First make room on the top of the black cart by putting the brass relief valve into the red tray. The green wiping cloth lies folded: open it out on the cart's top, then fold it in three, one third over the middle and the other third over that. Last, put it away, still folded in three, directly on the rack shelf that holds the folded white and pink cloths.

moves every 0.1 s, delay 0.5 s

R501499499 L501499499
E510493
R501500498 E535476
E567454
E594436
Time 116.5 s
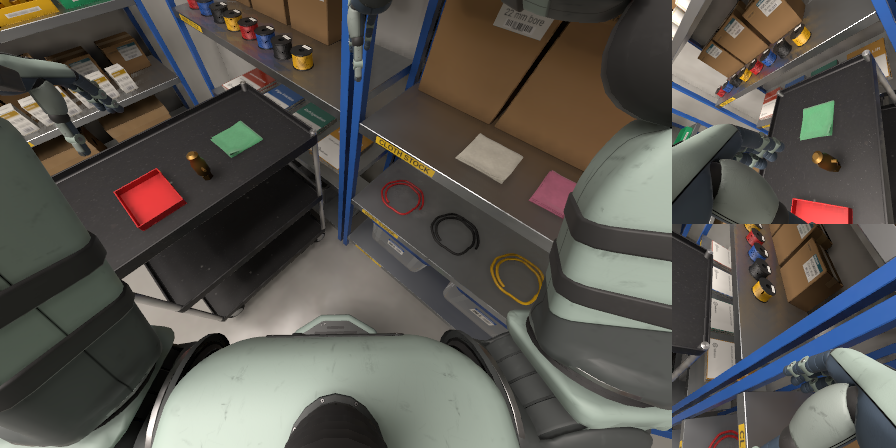C562 R507552364500600500498500600081t513490603i518589604m503590605r489590602e546510283 L405559327501600499502499400080t513510603i518411604m503411605r489410602e457504269 E499561

E604429
E593436
E564456
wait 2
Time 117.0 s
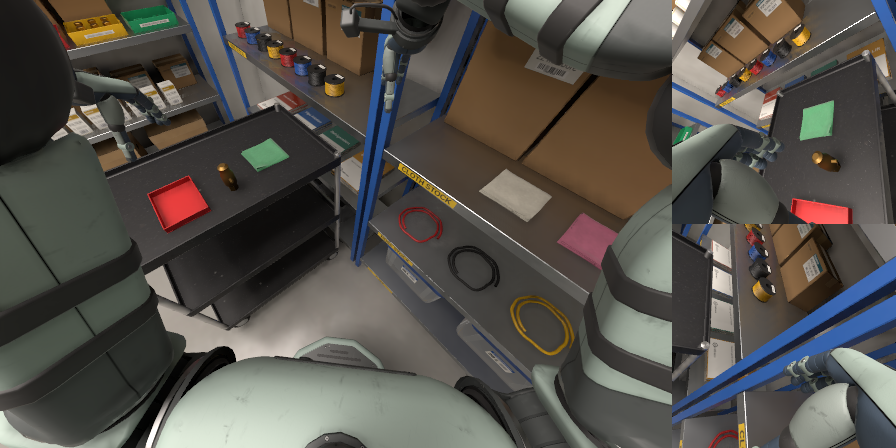C553 R535555356500600500520500598081t513490603i518589604m503590605r489590602e555513268 L428561343500600499480499402080t513510603i518411604m503411605r489410602e465506275 E512552

hold
hold
hold
hold
L502506504501500500500t500499500i500501500m500501500r500501500
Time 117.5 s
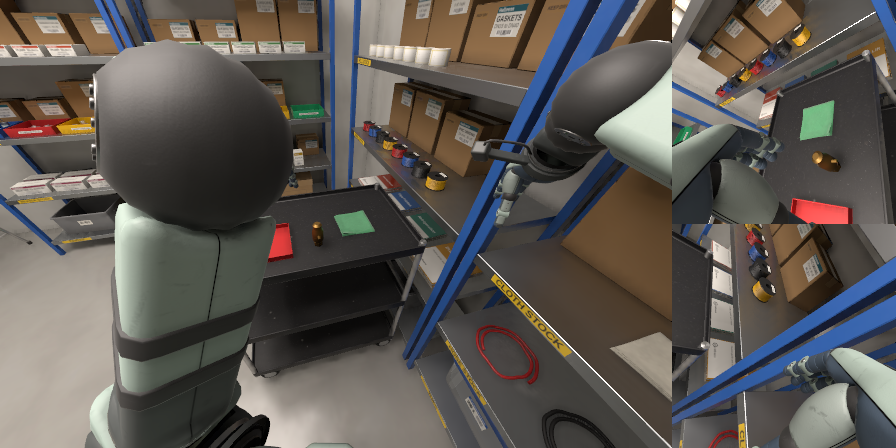C540 R574559334500600500552500586081t513490603i518589604m503590605r489590602e564517245 L468566357500600499448499414080t513510603i518411604m503411605r489410602e481511280 E531539

L505513511502499499500t500496501i500504501m500504500r500505500
L508521519502499499500t500493501i500507501m500508500r500508500
L510526525502498499500t500491501i500509501m500510500r500510500
L511531530503498498500t500494500i500507500m500511500r500510500
L512533531504498498500t500495500i500504500m500505500r500505500
L513534531504498498500t500496500i500504500m500504500r500504500
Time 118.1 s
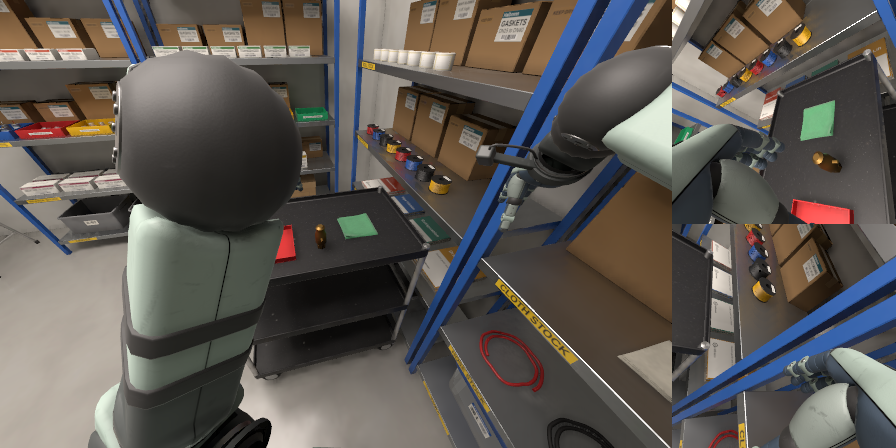C540 R574559334500600500552500585081t513490603i518589604m503590605r489590602e564517244 L470569359501600500448500414080t513509604i518413605m503412605r490412602e482512283 E532539

R500499498 L513533531504498498500t500495500i500502500m500501500
L513533531504498498500t500484500i500509500m500505500
L512533531504498499500t500498500i500501500m500501500
L512531528503498499500e505525525
L510526525503498498500i500497500e504524522
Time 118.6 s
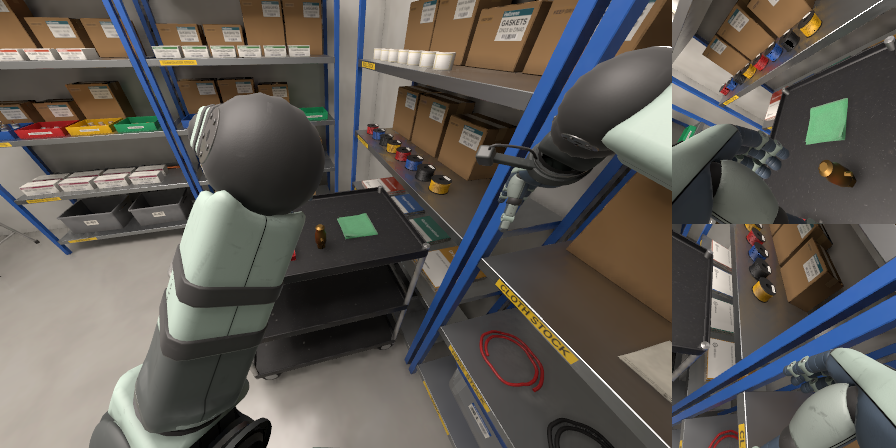C540 R574559333500600500552500585081t513490603i518589604m503590605r489590602e564517244 L476585376503600505452506413063t513499604i518423606m503424605r490424602e485519296 E532539

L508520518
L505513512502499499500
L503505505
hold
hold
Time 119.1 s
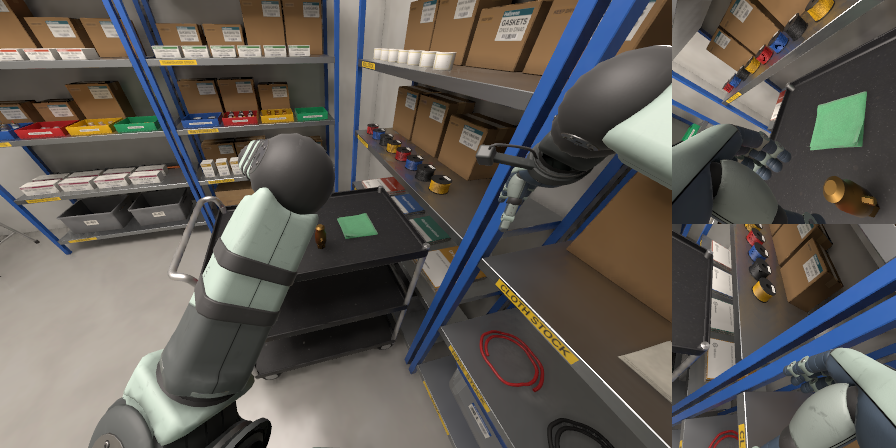C540 R574559333500600500552500585081t513490603i518589604m503590605r489590602e564517244 L482603392506599511455512412056t513494605i518426606m503426605r490425602e486531309 E532539

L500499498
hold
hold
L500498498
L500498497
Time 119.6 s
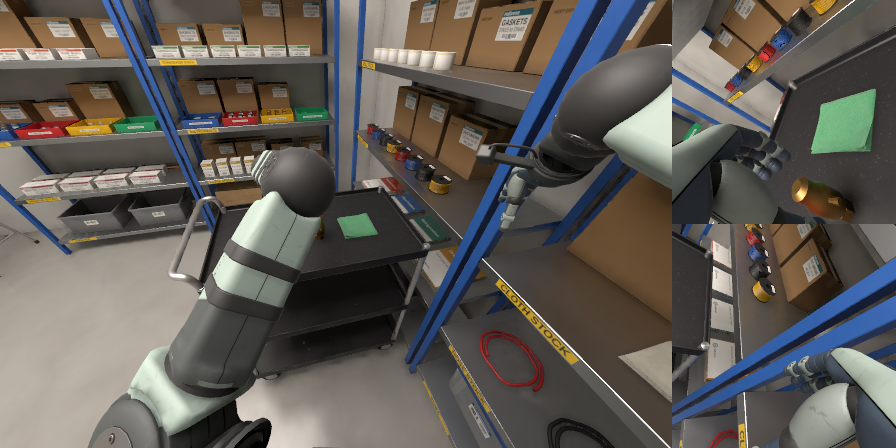C540 R574559333500600500552500585081t513490603i518589604m503590605r489590602e564517244 L483606396507599512456514411057t513495605i518426606m503426605r490425602e486534311 E532539

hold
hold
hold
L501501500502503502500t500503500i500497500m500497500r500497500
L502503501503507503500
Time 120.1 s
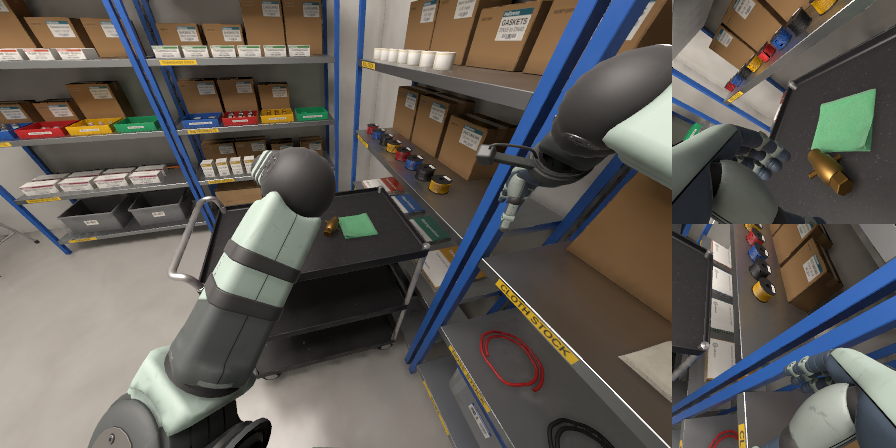C540 R574559333500600500552500585081t513490603i518589604m503590605r489590602e564517244 L483606395507599512456514411057t513495605i518426606m503426605r490425602e487533311 E532539

L503505503505511504500t500503500
L503507504506514504500
L503509505507516505500
L504509505507516506500
L504509505507517506500
L504508505508517506500
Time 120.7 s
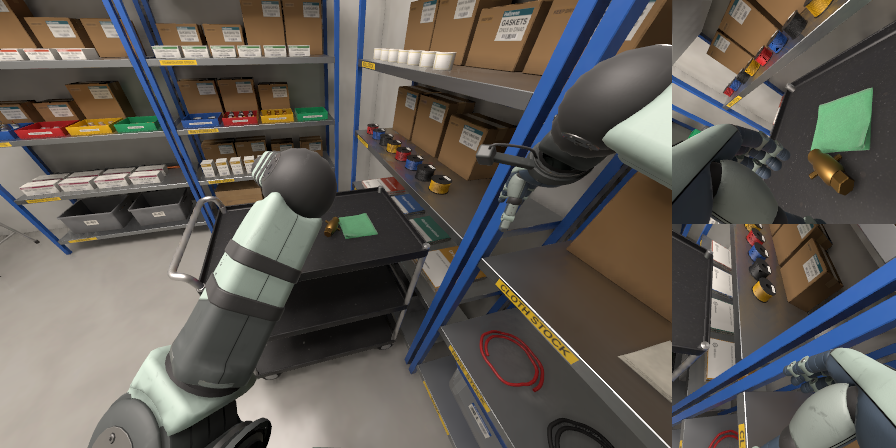C540 R574559333500600500552500585081t513490603i518589604m503590605r489590602e564517244 L484607396505599515449515415061t513497605i518423606m503423605r490423602e486535313 E532539

L503509505508517506500
L503509505507516505500
L504509505507516505500
L504509506508517506500
L504509506508517506500
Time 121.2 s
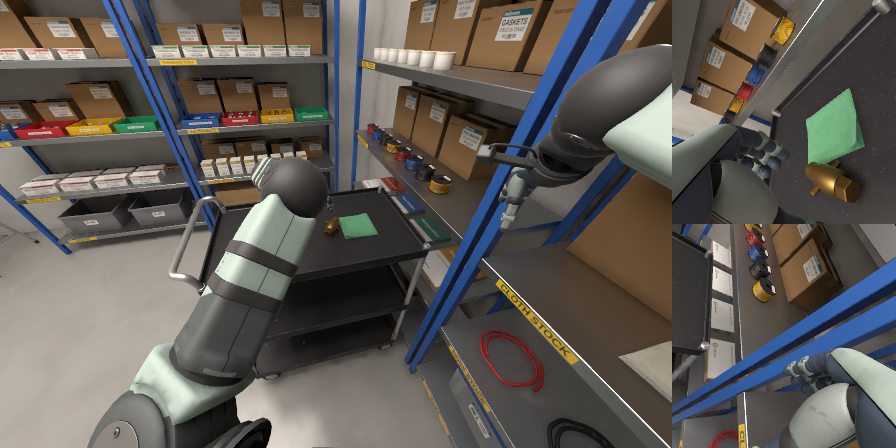C540 R574559333500600500552500585081t513490603i518589604m503590605r489590602e564517244 L485612400501596527425518436063t513498605i518423606m503423605r490422602e482541319 E532539

L503509505507517506500
L503509505507517506500
L503509505507516506500
L503509505507516505500
L503509504507517505500
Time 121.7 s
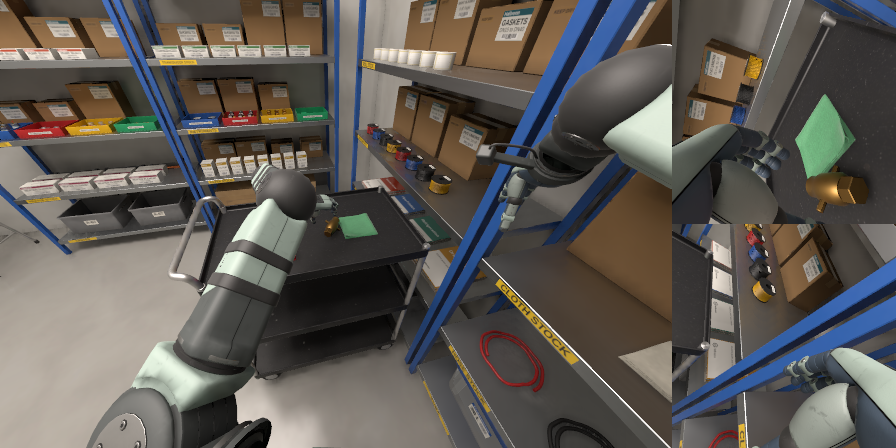C540 R574559333500600500552500585081t513490603i518589604m503590605r489590602e564517244 L487618404501592540408516465063t513498605i518423606m503423605r490422602e477549325 E532539

L503508504507516505500
L503507504507514505500
L502505503506511504500
L502503501504507503500
L501501499
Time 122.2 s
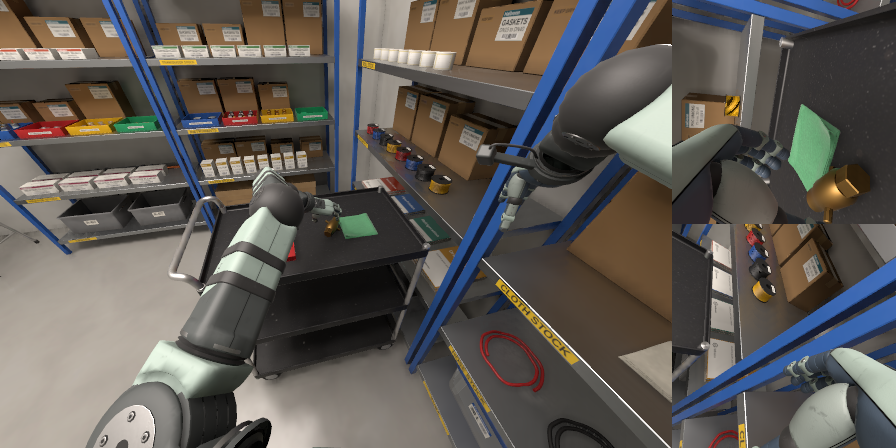C540 R574559333500600500552500585081t513490603i518589604m503590605r489590602e564517244 L489622408505587549401509494063t513498605i518423606m503423605r490422602e472556329 E532539

L500500498500501500500
hold
L500499497
hold
hold
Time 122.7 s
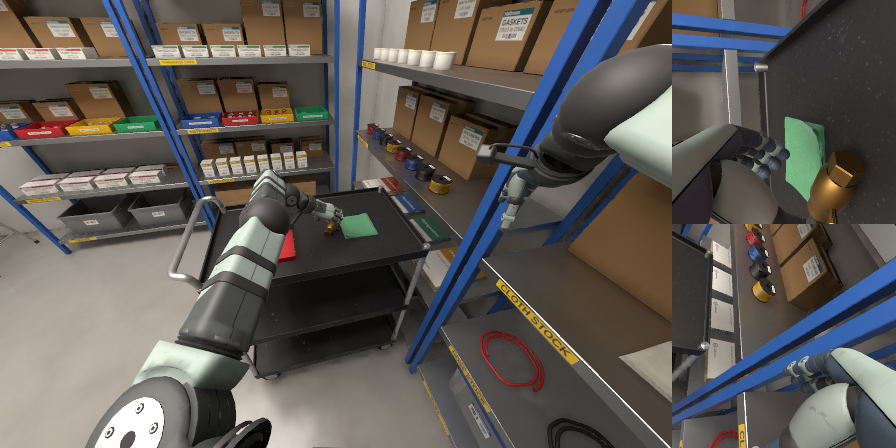C540 R574559333500600500552500585081t513490603i518589604m503590605r489590602e564517243 L490626411510582557402500518063t513498605i518423606m503423605r490422602e464565333 E532539

hold
hold
L501498498
hold
L501499497
L501499497
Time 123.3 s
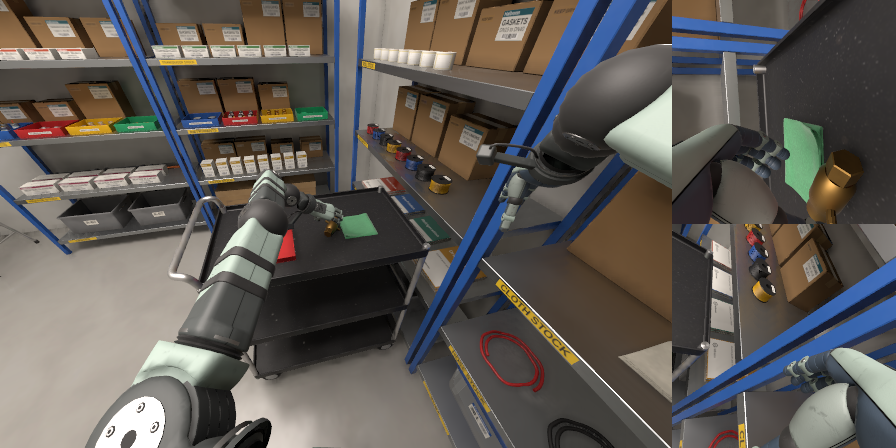C540 R574559333500600500552500585081t513490603i518589604m503590605r489590602e564517244 L490626411511582556402500518063t513498605i518423606m503423605r490422602e463566333 E532539

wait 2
L501507503t500499500r500501500
L503516507t500494500i500502500m500502500r500502500
L505519506500501500500t500499500i500500499m500501500r500501500
L501513506501500500500t500497500i500501500m500501500r500501500
L497508508502498500500t500502500e485519500
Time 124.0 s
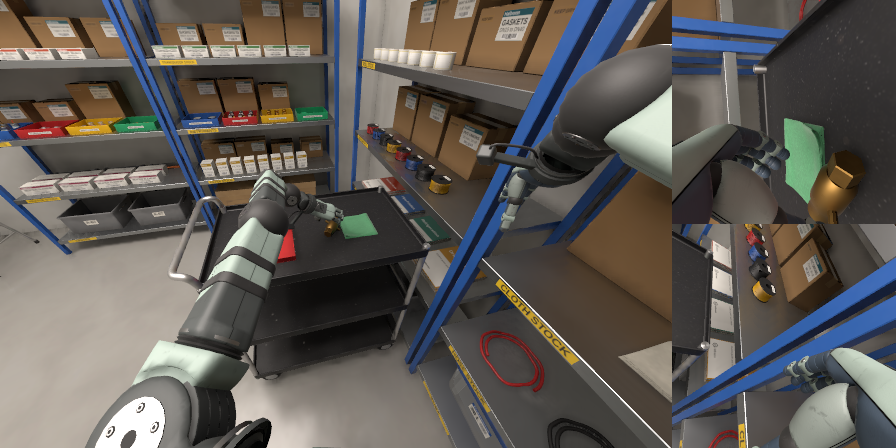C540 R574559333500600500552500585081t513490603i518589604m503590605r489590602e564517244 L490626411511582556402500518063t513498605i518423606m503423605r490422602e464566333 E532539

L501509503501500500500e495509500
L505513498
L506514495
L503508497
hold
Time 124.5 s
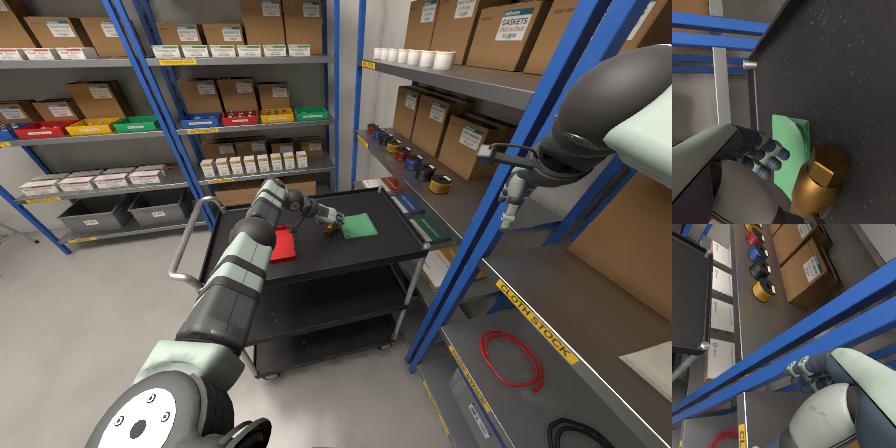C540 R574559333500600500552500585081t513490603i518589604m503590605r489590602e564517243 L491634416510581557402499518059t513495605i518424605m503424605r490424602e454580334 E532539

hold
hold
hold
Lm500501500r500501500
Lt500496500i500503500m500505500r500505500
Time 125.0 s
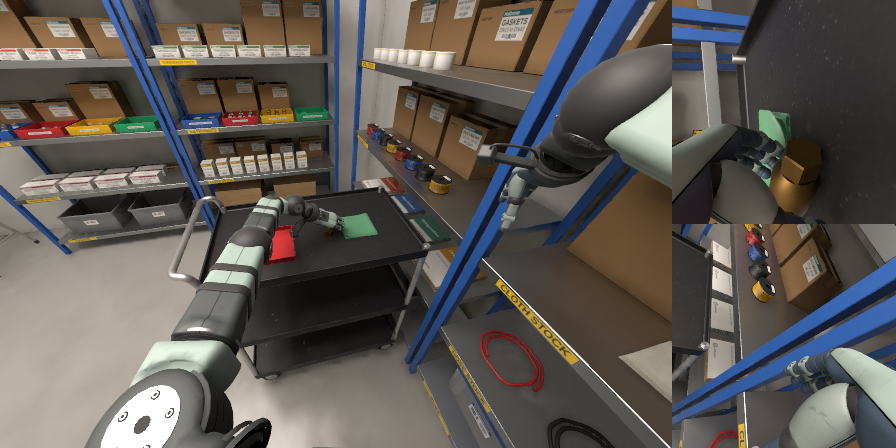C540 R574559333500600500552500585081t513490603i518589604m503590605r489590602e564517243 L491639417510582557402499518060t513497605i518424606m503424605r490424602e453584334 E532539

Li500504500
Lt500496500i500504500m500505500r500505500
Lt500496500i500504500m500505500r500505500
Lt500496500i500504500m500505500r500505500
Lt500496500i500504500m500505500r500505500
Lt500496500i500504500m500505500r500505500
Lt500496500i500505500m500505500r500505500
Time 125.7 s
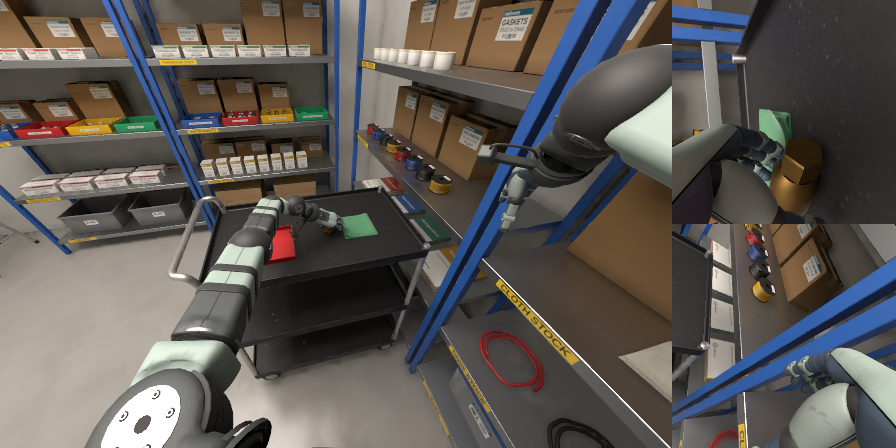C540 R574559333500600500552500585081t513490603i518589604m503590605r489590602e564517244 L492639417510582557402500518053t513494605i518427606m503428605r490428602e453584334 E532539

Lt500496500i500505500m500505500r500505500
Lt500501500i500505500m500501500r500505500
Li500506500r500505500
Li500506500r500505500
Li500506500r500499500
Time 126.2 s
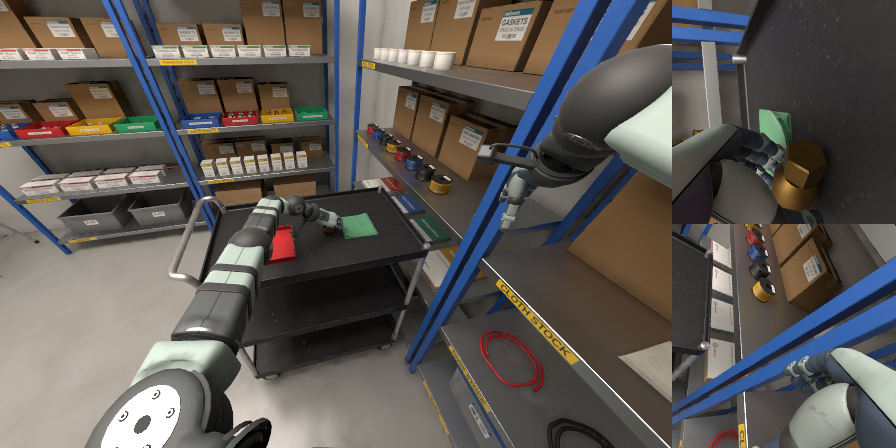C540 R574559333500600500552500585081t513490603i518589604m503590605r489590602e564517244 L492639417510582557402500519042t513489605i518433606m503435605r490436602e453584334 E532539

Lt500493499i500503499m500502499r500501500
Lt501474495i500511497m500507498r500503499
Lt503460487i499520493m500511497r500506498
Lt504456482i499525490m500512496r500507498
Lt504458483m501512496
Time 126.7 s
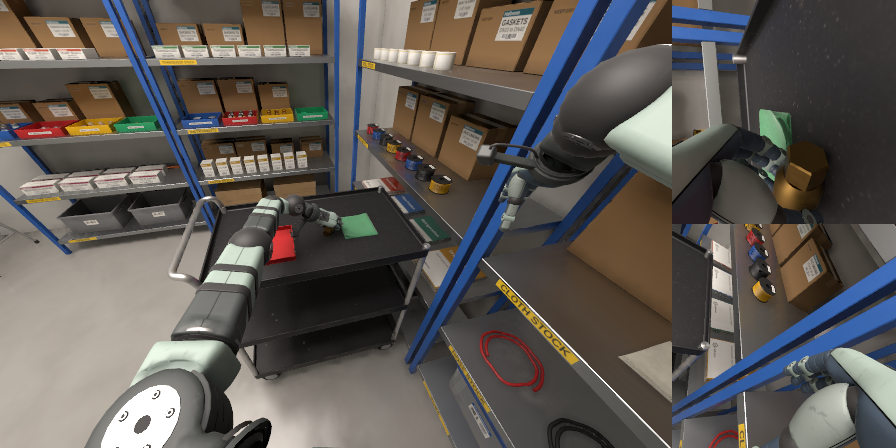C540 R574559333500600500552500585081t513490603i518589604m503590605r489590602e564517244 L492639417510582557402500519039t513490605i518441606m503437605r490442602e453584334 E532539

Lt504457482i500528489m501515496
hold
Lt503457481m501514496
hold
hold
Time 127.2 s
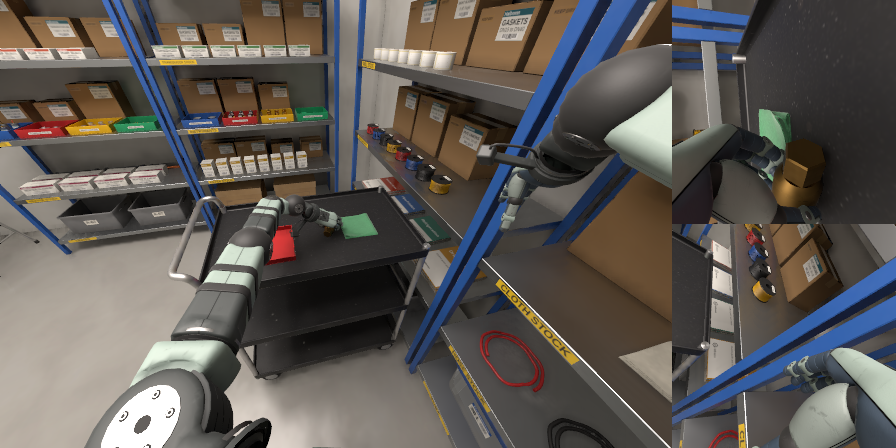C540 R574559333500600500552500585081t513490603i518589604m503590605r489590602e564517244 L492639417510582557402500518033t513486604i517441606m503439605r489442602e453584334 E532539

Lt500457481i503529488
L500496496
L500486496
L500476496t500457481i498527488r501505499
L499466496
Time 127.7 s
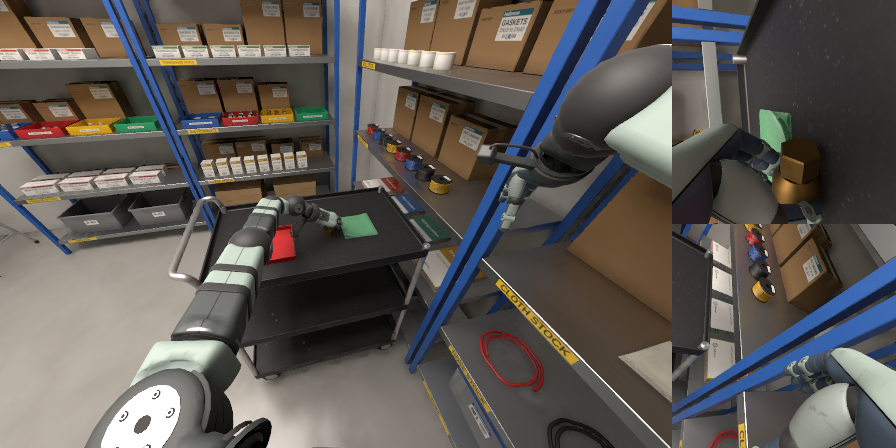C540 R574559333500600500552500585081t513490603i518589604m503590605r489590602e564517244 L492639417510581557402500519032t516485604i513441605m502441605r489445602e453584334 E532539

L497468492500500500500
L491477489500499500500i491524490m500515494r500504499
L485486488500497500500t510459482m500516494r500504499
L482490489500496500500t513459482m500517493
L477493486500495500500t514459482i489523490r501505499
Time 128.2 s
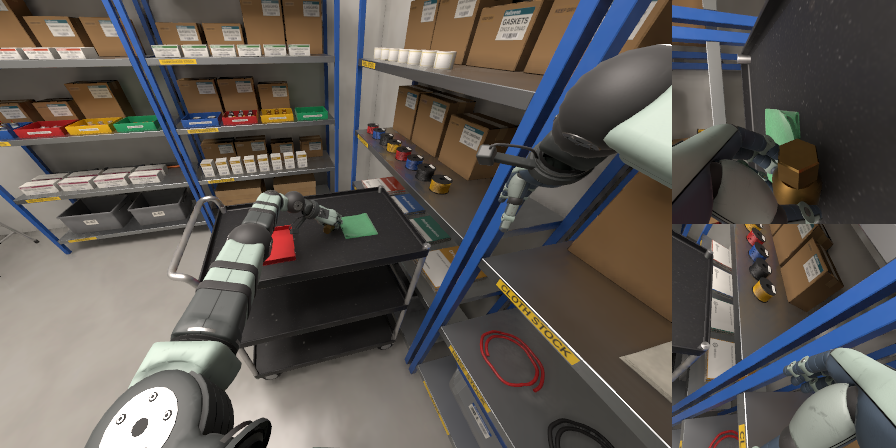C540 R574559333500600500552500585081t513490603i518589604m503590605r489590602e564517243 L491633417510582557402500519032t512485604i524443605m504439606r489445602e453578334 E532539

L467496481500494500500t514459481i489524489r501504499
L462497478500493500500i491527488
L460498478500493500500t509458481m501514495r501500500e500485495
L461498478500493501500r500498501e495486496
L461499479499493501500t501459482i500530488m502511496r500499501e485483494
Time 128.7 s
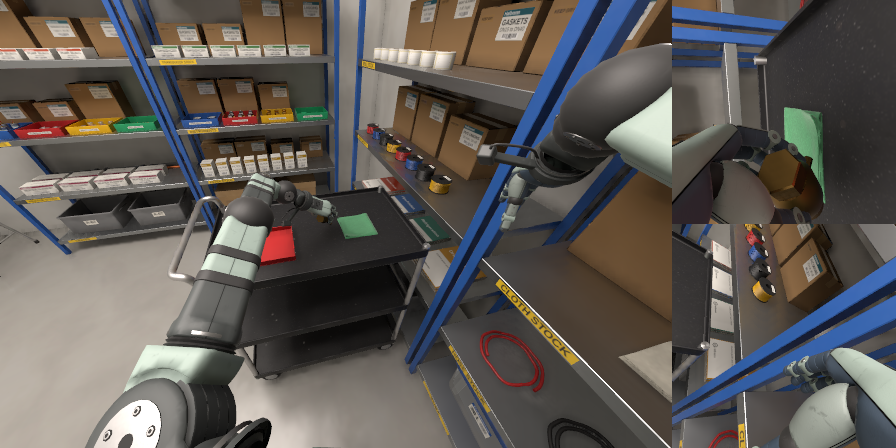C540 R574559333500600500552500585081t513490603i518589604m503590605r489590602e564517243 L485624413508582557401500514029t506484604i528445605m504439606r489449601e458560332 E532539

L461499479499493500500e477483493
L461499478500493500500e479486493
L464501479500493500500t498458481i499530487r499499500
L469505483500494500500
L479513488500496500500e484503500
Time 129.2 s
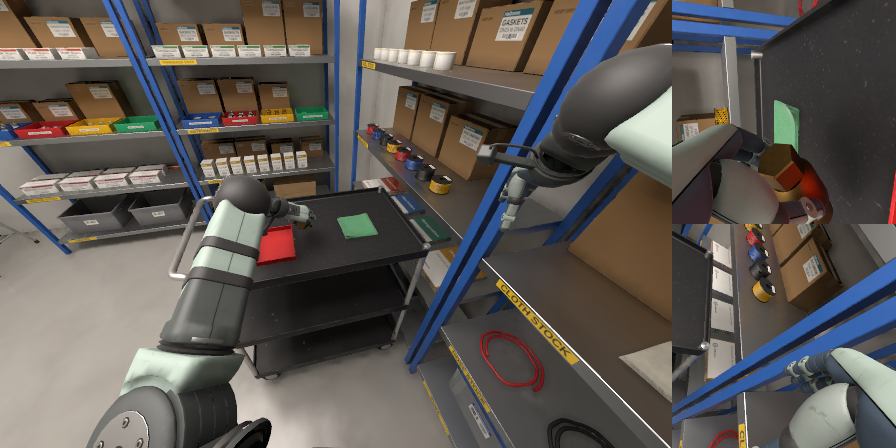C540 R574559333500600500552500585081t513490603i518589604m503590605r489590602e564517243 L464624403501582558400500502031t520485604i516440606m502442604r490450601e456549329 E532539

L490520493e485508502
L497521496t502459482m500513495r500501500
L500519498
L501512499
L500505498
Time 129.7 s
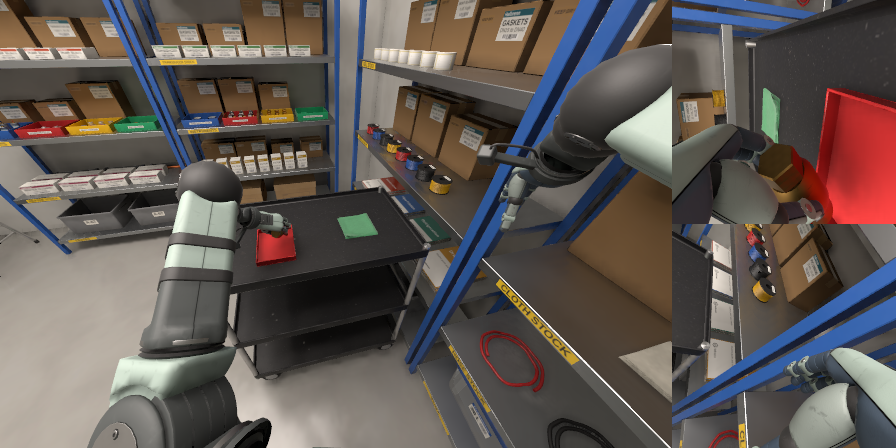C540 R574559333500600500552500585081t513490603i518589604m503590605r489590602e564517244 L445627393494582557401500490031t515484604i520440606m504441605r489449601e446545326 E532539

hold
L500501499
Lt506459482i496530487r501503499
L500502499
L500503500
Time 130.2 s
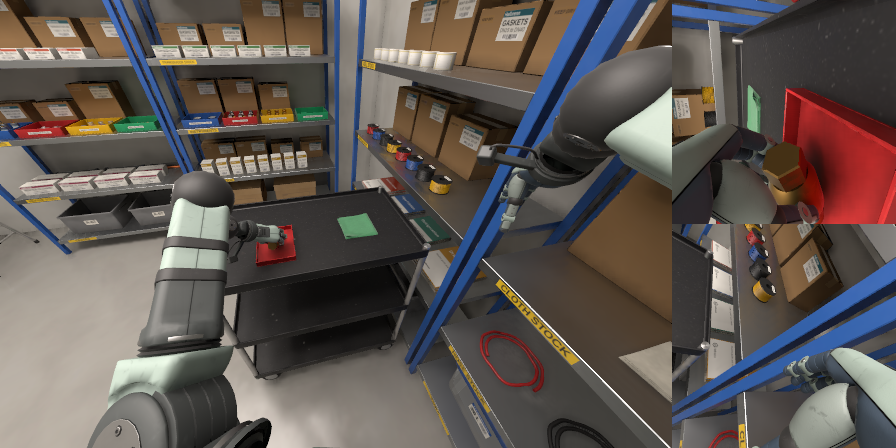C540 R574559333500600500552500585081t513490603i518589604m503590605r489590602e564517244 L444636392494582557401501489031t512484604i520441606m503440604r489449602e444550328 E532539

L500505500
L500498499r501504499
Lr501505498
hold
hold
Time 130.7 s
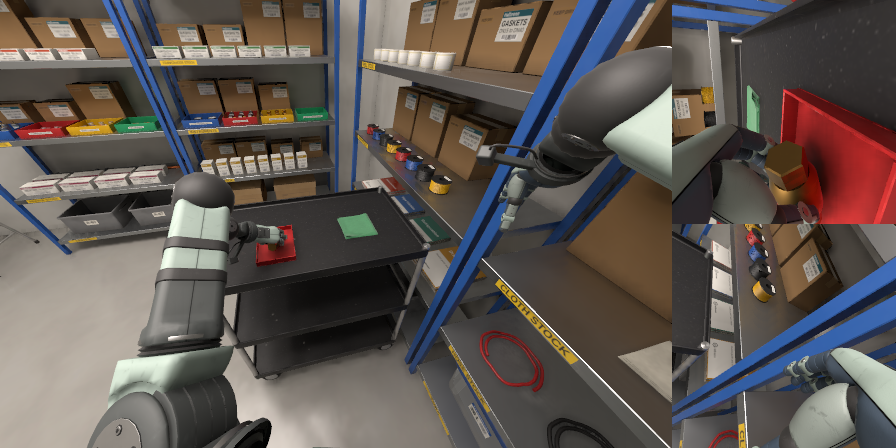C540 R574559334500600500552500585081t513490603i518589604m503590605r489590602e564517244 L444636393494582557401501489031t513484604i520441606m503440604r489448602e444550329 E532539

L500498498
hold
L500499498
L500501498
L500503498
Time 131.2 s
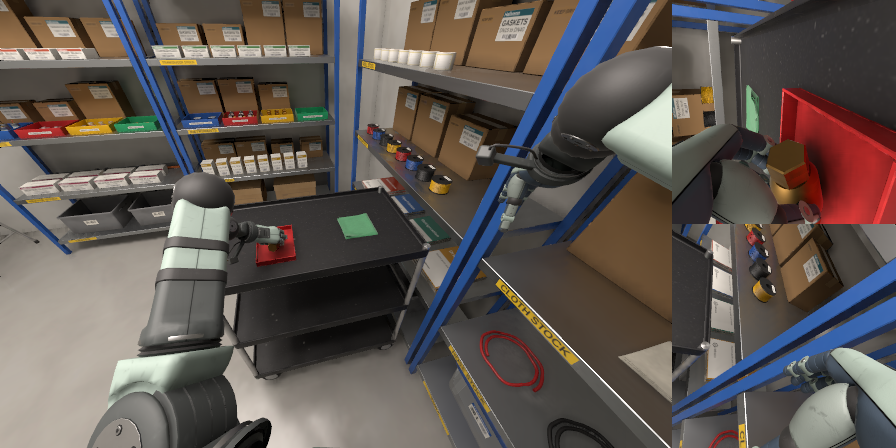C540 R574559333500600500552500585081t513490603i518589604m503590605r489590602e564517244 L444636392494582557401500489031t514485604i520441606m503440604r489448601e444550328 E532539

L500503499i497531486m502513497r501505498
L500498499500500500500
hold
L500499499499500500500
hold
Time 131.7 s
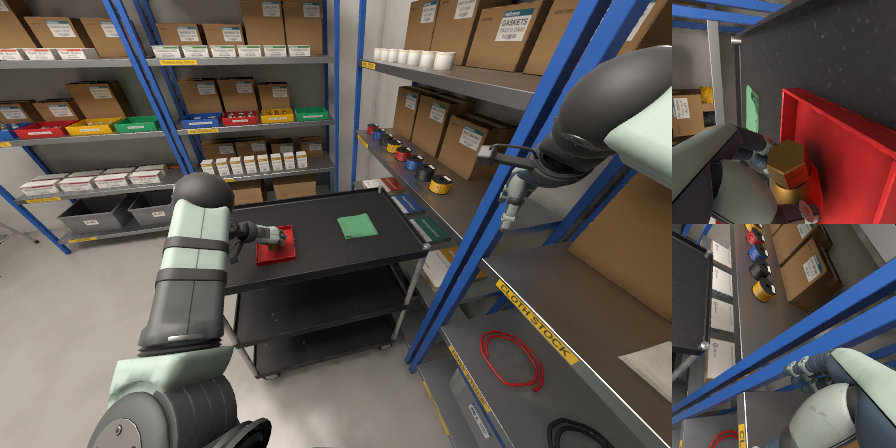C540 R574559333500600500552500585081t513490603i518589604m503590605r489590602e564517244 L443637392494582557401500489031t514485604i520441606m503441604r489448601e444550328 E532539

hold
hold
L500498498500500500500
hold
hold
